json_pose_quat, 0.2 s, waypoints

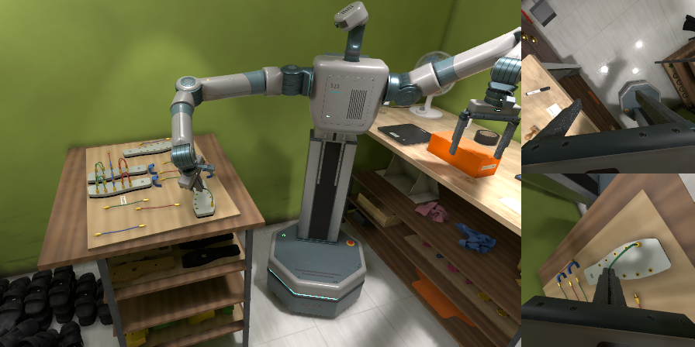R 412 -557 79, -54 3 -84, 82 -19 -54, 3. L 472 381 370, 0 0 -100, 0 -100 0, 128. Base. Camera 1527 -204 833, -86 -9 -51, -12 99 4
{"right": {"position": [0.412, -0.557, 0.079], "rotation": [0.191, -0.742, -0.607, 0.211], "gripper": 0.003}, "left": {"position": [0.472, 0.381, 0.370], "rotation": [0.000, 1.000, 0.000, -0.001], "gripper": 0.128}, "base": [0.000, 0.000, 0.000]}

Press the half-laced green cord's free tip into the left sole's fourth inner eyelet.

{"right": {"position": [0.422, -0.559, 0.082], "rotation": [0.193, -0.709, -0.664, 0.137], "gripper": 0.000}}
